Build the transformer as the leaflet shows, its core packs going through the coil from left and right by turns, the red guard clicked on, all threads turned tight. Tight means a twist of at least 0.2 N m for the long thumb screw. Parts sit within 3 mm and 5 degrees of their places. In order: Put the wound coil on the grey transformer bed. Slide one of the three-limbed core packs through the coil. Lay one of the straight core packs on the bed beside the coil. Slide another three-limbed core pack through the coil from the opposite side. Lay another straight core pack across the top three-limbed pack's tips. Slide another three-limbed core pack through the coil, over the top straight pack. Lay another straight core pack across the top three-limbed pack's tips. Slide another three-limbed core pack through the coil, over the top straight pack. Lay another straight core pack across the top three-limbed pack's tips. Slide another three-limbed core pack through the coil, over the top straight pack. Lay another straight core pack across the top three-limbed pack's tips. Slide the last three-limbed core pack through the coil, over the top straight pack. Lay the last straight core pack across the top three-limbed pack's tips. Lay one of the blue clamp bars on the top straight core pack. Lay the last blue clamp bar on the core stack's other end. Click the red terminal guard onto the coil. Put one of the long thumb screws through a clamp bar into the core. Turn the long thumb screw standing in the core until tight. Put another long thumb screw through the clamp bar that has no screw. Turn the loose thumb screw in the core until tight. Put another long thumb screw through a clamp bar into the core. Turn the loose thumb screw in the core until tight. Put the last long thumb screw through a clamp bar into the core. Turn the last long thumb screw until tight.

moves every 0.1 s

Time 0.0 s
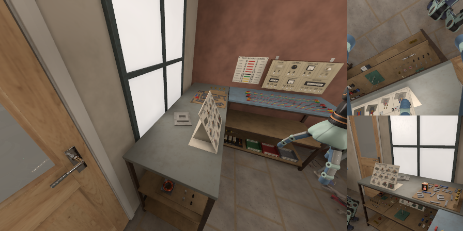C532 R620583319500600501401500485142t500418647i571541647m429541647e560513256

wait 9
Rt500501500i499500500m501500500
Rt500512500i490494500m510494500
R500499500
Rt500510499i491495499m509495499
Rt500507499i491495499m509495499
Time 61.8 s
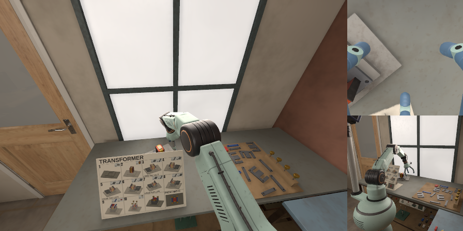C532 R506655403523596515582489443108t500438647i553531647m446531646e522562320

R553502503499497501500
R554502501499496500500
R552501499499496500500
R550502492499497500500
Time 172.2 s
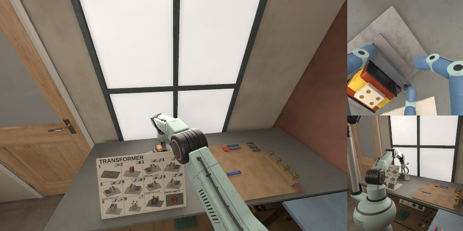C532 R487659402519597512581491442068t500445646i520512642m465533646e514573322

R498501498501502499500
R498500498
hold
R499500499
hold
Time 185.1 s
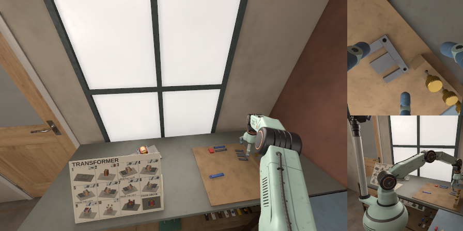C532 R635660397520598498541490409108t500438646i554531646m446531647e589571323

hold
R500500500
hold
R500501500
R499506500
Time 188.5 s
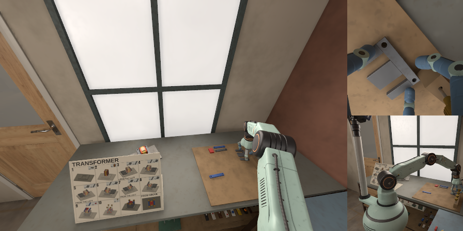C532 R635671397521598499541490409070t500446646i521513643m461532647e589577324

R494479501499499499500
R486475501
R474476502500498500500
R462480503500496501500
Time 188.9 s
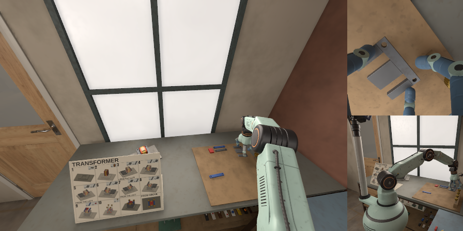C532 R628663398521598499543490410070t500446646i521513643m462533646e585569323

R453485503500495501500
R448488504499495501500
R446491504499495500500
R446492504500494501500
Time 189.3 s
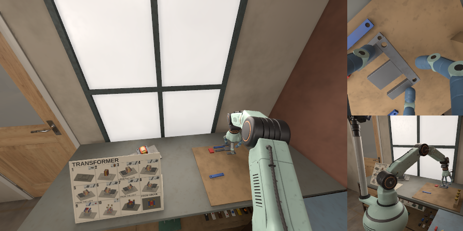C532 R606657399521598500550489414070t500446646i521513643m462533646e573559322

R447492504500493501500
R447492504500493501500
R446492504500493501500
R446492504500493501500
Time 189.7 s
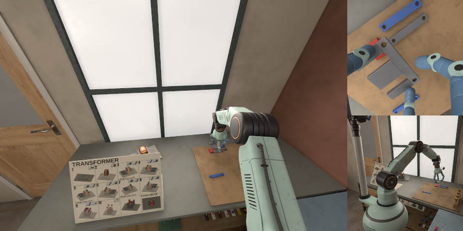C532 R579654401521598503560490421070t500446646i521513643m462533646e561554321

R446491504500493501500
R446491504499493501500
R446492505499493500500
R446492505500492500500
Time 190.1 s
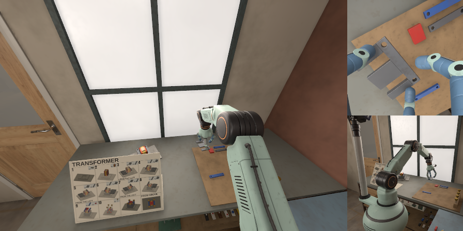C532 R558651402520598504567489427070t500446646i521513643m462533646e550552321

R446492504500492501500
R447492504500493501500
R447492504500493500500
R447492505501493500500
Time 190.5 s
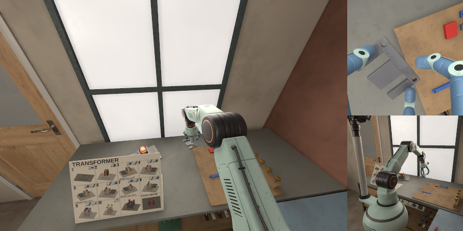C532 R531647404520598507576489436070t500446646i521513643m462533646e538554320

R447492505500494501500
R446492504500494501500
R449493504500495500500
R452493504500495500500
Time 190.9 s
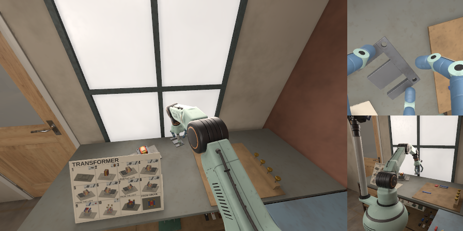C532 R508644405519598509581489443070t500446646i521513643m462532646e527559321

R458494504500496501500
R466495503500497501500
R475496502500498500500
R482497501
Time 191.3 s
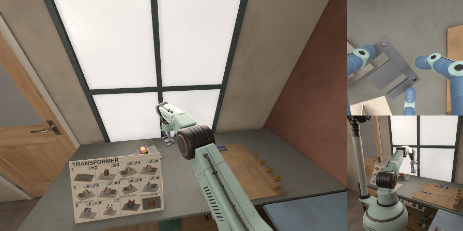C532 R494642406519598510584489446070t500446646i521513643m462532646e519568322

R491498501
R497499500
hold
hold
B500501500
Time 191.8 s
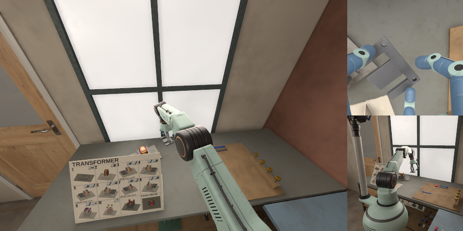C532 R492642406519598510584489446070t500446646i521513643m462532646e518570322

B500504500
R500499500 B500511500
B500518500
R498500499500499500500 B500524500
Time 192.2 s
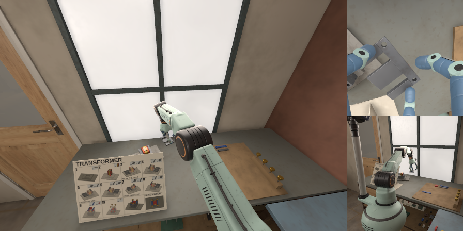C532 R492642406518598510584490446070t500446646i521513643m462532646e517570322

B500529500
R499499500 B500531500
B500532500
B500531501
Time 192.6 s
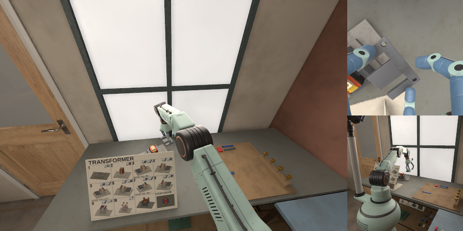C532 R492642406519598510584489447070t500446646i521513643m462532646e520570322

B500527501
B500522500
B500516500
B500509500
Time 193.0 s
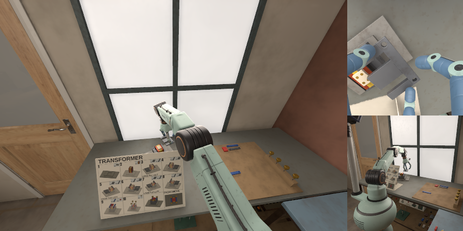C532 R492642406519598510584489447070t500446646i521513643m462532646e519570322

hold
hold
R505504502 B500500500
R507510504
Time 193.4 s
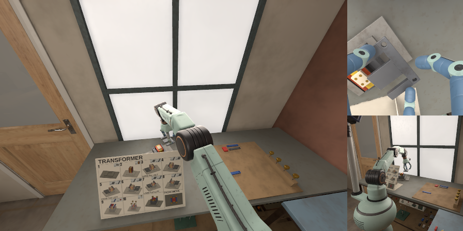C532 R493643407518598510584489447070t500446646i521513643m462532646e518570322

R507517505500500501500
R506520504501501502500
R503521500
R497519497
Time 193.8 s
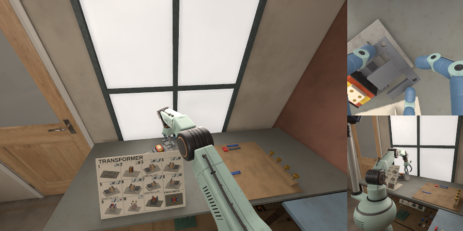C532 R495652408517598510584491446070t500446646i521513643m462533646e519572324

R493515496
R494510497
R497504498
hold
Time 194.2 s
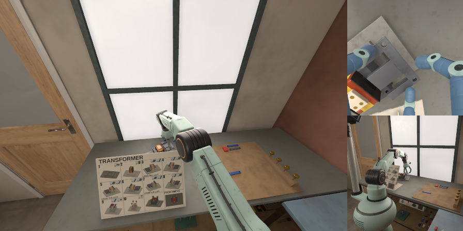C532 R493656407517598510584491446070t500446646i521513643m462532646e518574324

hold
hold
R499500499501500500500
R498501498501500499500
R497502497501501499500
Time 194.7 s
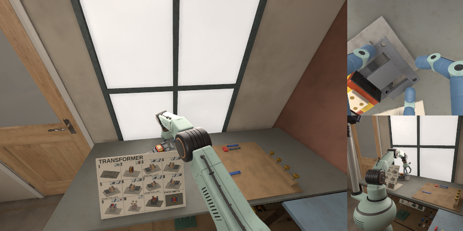C532 R493657406518598511584491446070t500446646i521513643m462532646e518573323

R496502497501501499500
R497501498502501499500
R497502498
R496501497
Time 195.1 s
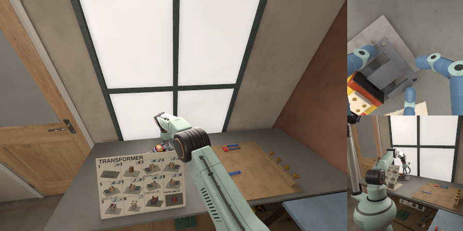C532 R491658406519597513583491444070t500446646i521513643m462532646e516572322

R496500497
R496499497500500500500
R495499497
R494499496
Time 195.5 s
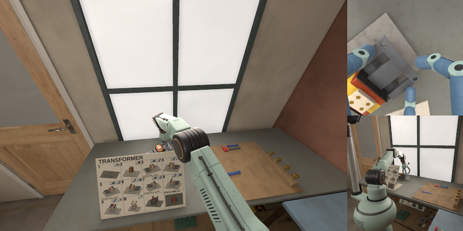C532 R490658404520597514583491444070t500445647i521513643m463533646e515572322

R501499500
hold
hold
hold
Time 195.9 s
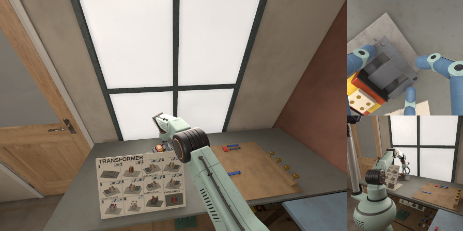C532 R490658405520597513583491444070t500445647i521513643m463533646e515572322

hold
hold
R502499500
R503499501
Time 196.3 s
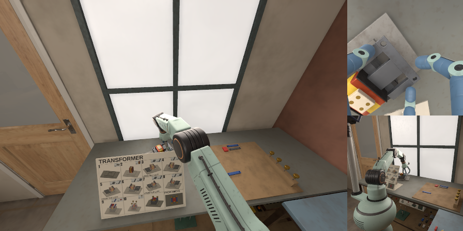C532 R490658405520597513583491444070t500445647i521513643m463532646e516572322

R503499502
R503499502
hold
hold
hold
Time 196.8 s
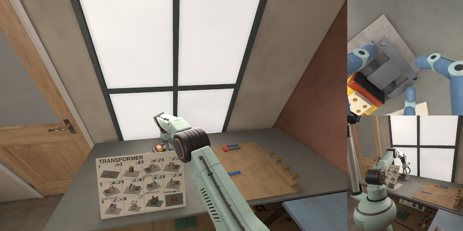C532 R491658405520597513583491444070t500445647i521513643m463533646e516572322

R500499499500501499500
R500498499501501498500
R500498499502501498500
R500498499502502498500
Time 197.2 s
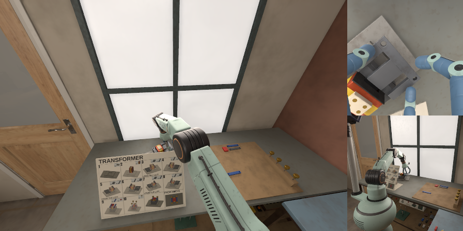C532 R491658405522596515581490443070t500445647i521513643m463533646e516572322

R499498498
R497499498
R496499497
R495500497
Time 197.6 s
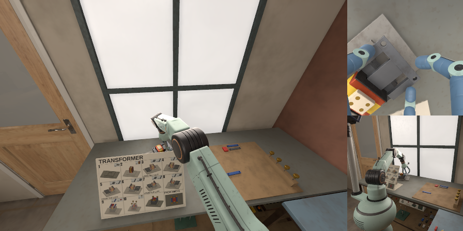C532 R490658404523596515581490442070t500445647i521513643m463533646e515572321

R495499497
R495499496
R496499497
R496499497
